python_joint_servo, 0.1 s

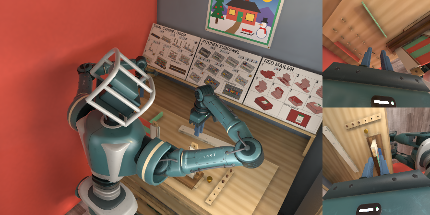R joints 133 57 -102 124 122 -98 -24, 322 -216 365, 0 -1 -100, -100 0 0, 18. L joints 99 53 -90 95 96 -96 -7, 483 281 262, 0 0 -100, -76 -65 0, 26. Torso joints 429. Base. Camera -462 -621 1154, 62 49 -61, 64 -77 3
right.servo_j([2.313, 1.003, -1.784, 2.170, 2.125, -1.702, -0.413])
right.gripper.move(0.018)
left.servo_j([1.725, 0.933, -1.575, 1.660, 1.676, -1.678, -0.128])
left.gripper.move(0.026)
torso.move(0.429)
base.move(0.000, 0.000, 0.000)

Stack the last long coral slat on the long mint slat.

left.servo_j([1.669, 0.945, -1.594, 1.533, 1.620, -1.627, -0.107])
